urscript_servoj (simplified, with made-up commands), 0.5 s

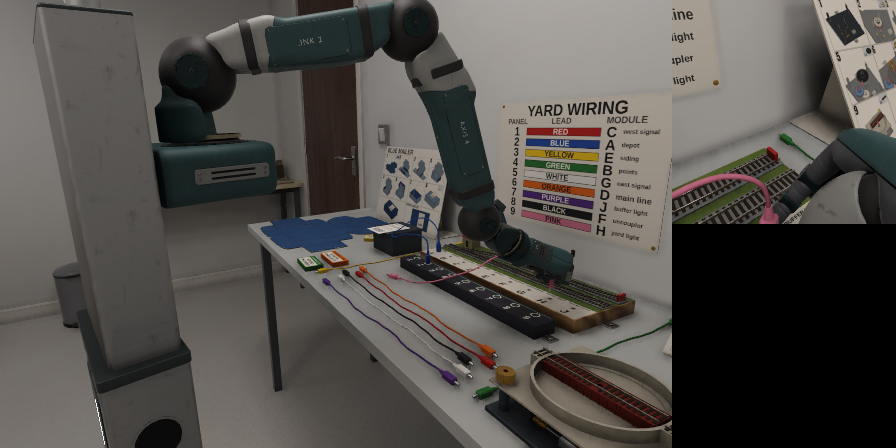R joints 28 74 90 -37 56, 652 -278 77, 61 23 -75, 35 -94 0, 1, tips 15 35 124, 16 58 125, 7 44 66. Torso joints 812. Base. Camera -174 -684 417, 56 79 -24, 81 -59 -4
servoj([0.4939, 1.2847, 1.5733, -0.6378, 0.9692])
rq_move(252)
set_thumb([0.015, 0.035, 0.124])
set_index([0.016, 0.058, 0.125])
set_middle([0.007, 0.044, 0.066])
set_torso([0.812])
set_base([0.000, 0.000, 0.0000])

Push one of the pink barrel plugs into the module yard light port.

servoj([0.4929, 1.3025, 1.5595, -0.6445, 0.9667])
rq_move(255)
set_thumb([0.016, 0.038, 0.123])
set_index([0.016, 0.055, 0.124])
set_base([0.000, 0.000, 0.0001])
